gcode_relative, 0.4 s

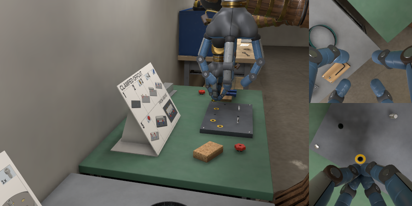R 528 -28 906, 0 -1 -100, 16 99 -1, 2, tips 0 -10 181, 12 0 181, 0 11 181, -11 0 181. L 439 679 1183, 0 0 -100, 0 -100 0, 60, tips 0 40 179, 40 0 179, 0 -40 179, -39 0 179. Base. Camera 395 1501 1397, 27 -91 -33, -96 -28 -1

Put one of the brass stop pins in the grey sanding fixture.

T1 G91 G1 X1.5 Y-12.4 Z0.8 A0.0 B0.0 C0.0 S0.0
T1 M100 (thumb) 0.0 -7.9 1.6
T1 M100 (index) 8.0 -0.7 1.5
T1 M100 (middle) 0.5 9.1 2.0
T1 M100 (ring) -9.4 0.3 2.2
T2 G91 G1 X0.1 Y0.3 Z-0.3 A0.0 B0.0 C0.0 S59.6
